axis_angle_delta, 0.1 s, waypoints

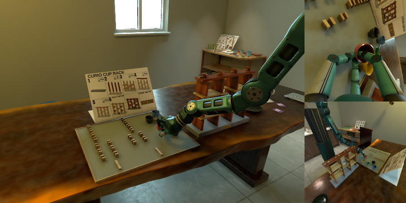R 595 21 49, 72 -28 -64, -2 -92 38, 3, tips 0 -10 152, 9 5 152, -8 5 152. Base. Camera 56 771 605, 58 -71 -39, -77 -64 2

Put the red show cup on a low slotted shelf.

position: -1.4 -0.3 2.7; rotation: -0.08 -0.52 0.85 0.5; gripper: 0.0; thumb: 0.0 0.2 -0.1; index: -0.4 -0.3 -0.2; middle: 0.3 -0.2 -0.2
base: 0.0 0.0 0.0
